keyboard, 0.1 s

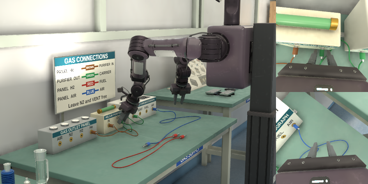R 237 469 2299, -9 91 41, 98 0 21, 31. L -88 519 2054, -42 87 27, 53 0 85, 31. Base. Camera 1307, 0 17 98, 100 0 0

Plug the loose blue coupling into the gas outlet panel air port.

L> d1 r1
